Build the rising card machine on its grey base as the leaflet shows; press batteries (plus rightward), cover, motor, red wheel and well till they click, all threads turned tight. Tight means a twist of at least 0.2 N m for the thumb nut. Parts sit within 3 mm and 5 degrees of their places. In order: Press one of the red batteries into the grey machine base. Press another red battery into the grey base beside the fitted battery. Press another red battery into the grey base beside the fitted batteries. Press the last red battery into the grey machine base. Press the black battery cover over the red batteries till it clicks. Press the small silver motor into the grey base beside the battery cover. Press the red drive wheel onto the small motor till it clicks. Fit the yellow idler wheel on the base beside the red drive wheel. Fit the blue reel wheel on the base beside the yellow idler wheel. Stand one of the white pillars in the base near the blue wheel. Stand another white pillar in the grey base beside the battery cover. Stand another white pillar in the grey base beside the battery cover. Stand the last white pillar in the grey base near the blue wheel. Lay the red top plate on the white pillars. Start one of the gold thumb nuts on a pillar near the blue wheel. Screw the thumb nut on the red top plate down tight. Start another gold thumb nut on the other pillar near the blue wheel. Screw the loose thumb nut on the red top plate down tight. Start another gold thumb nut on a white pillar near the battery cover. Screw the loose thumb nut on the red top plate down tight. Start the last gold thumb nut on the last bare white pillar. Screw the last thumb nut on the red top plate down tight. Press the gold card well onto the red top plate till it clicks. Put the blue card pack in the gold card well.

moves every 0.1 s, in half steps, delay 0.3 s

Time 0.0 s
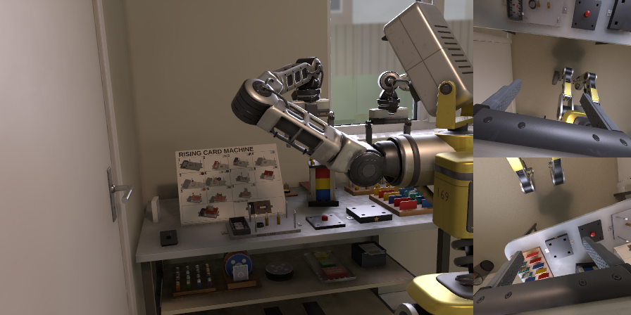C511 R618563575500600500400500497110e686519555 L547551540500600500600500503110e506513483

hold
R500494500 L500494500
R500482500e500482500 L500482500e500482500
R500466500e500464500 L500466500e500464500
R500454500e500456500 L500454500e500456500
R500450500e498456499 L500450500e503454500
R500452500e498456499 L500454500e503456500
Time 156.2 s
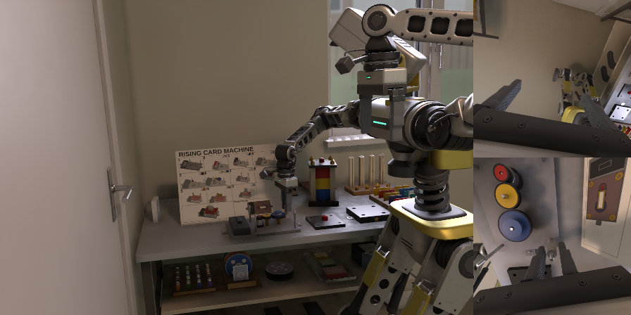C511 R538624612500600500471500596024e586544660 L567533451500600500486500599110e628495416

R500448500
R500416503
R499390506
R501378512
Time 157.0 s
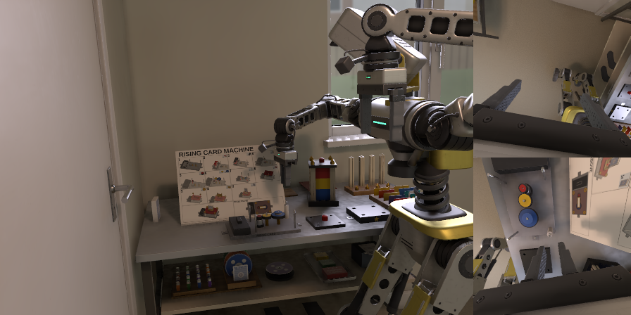C511 R538596614499600500471500596025e591532662 L567533451500600500486500599110e628495416

R507400573
R511428595
R513456614
R514478626
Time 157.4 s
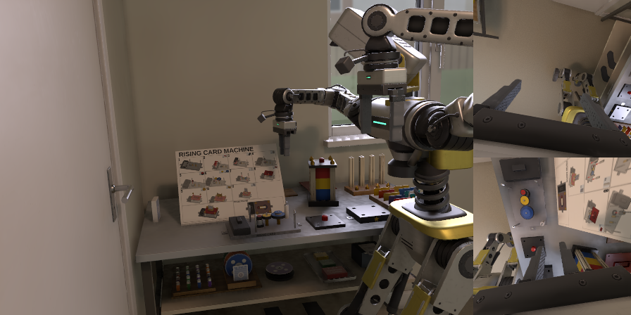C511 R539570624499600500471500596028e599524662 L567533451500600500486500599110e628495416

R514494629
R512500630
R512502630e510504500
R514502629
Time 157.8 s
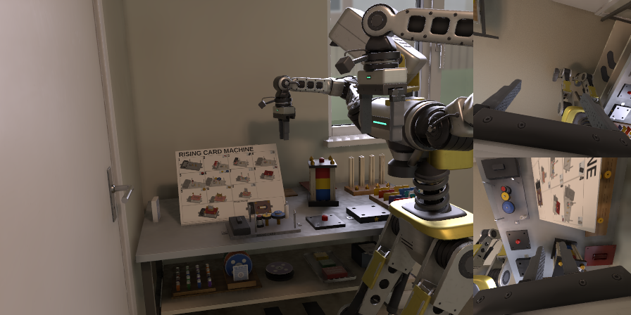C511 R542561649500600499471501596028e611516660 L567532451500600500486500599110e628495416

R514502629
R512506630
R512512630
R512526620
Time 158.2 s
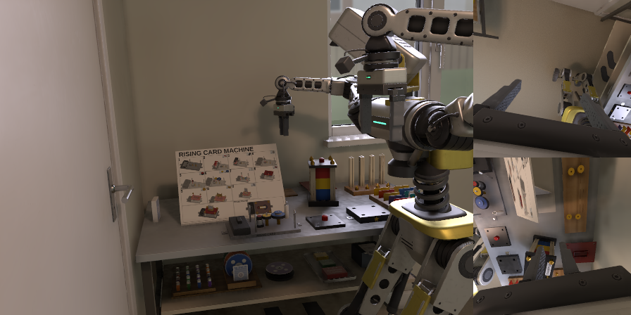C511 R545561677500600499471501596028e614515659 L567532451500600500486500599110e628495416

R510540604
R507546568
R503544533
R499526511
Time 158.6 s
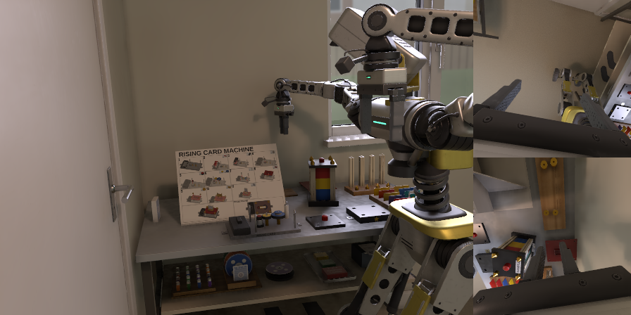C511 R548565704500600499471501596028e606519661 L567532451500600500486500599110e628495416

R497510502
R500502500
hold
B501500500
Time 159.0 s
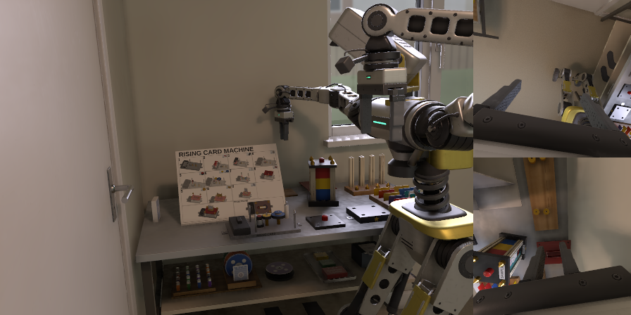C511 R548572711500600499471501596028e601523662 L567532451500600500486500599110e628495416

B505500500
B513500500
B522500501
B531500502
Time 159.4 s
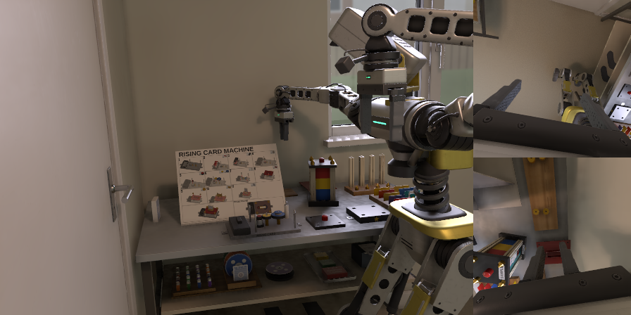C511 R548572711500600500471500596028e601523662 L567532451500600500486500599110e628495416

B539500502
B546500501
B552500502
B558500502
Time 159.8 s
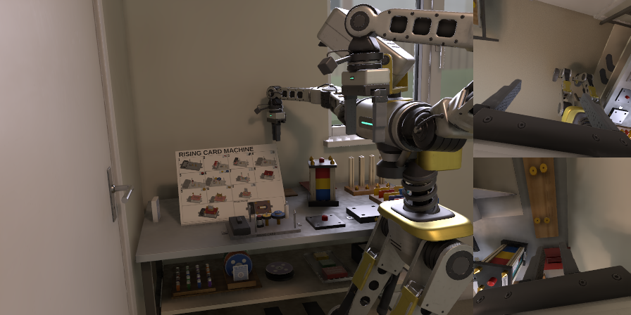C511 R537572709500600500471500596028e592523660 L557532449500600500486500599110e619495415

B562500502
B566500502
B568500503
B568501503
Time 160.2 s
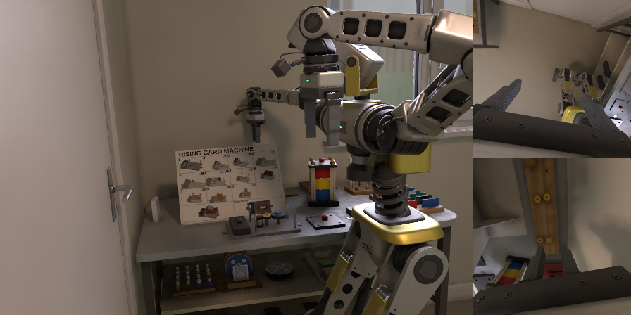C511 R512572705500600500471500596028e569523657 L533532446500600500485500599110e597495412

B567501503
B566500502
B563500502
B559500502
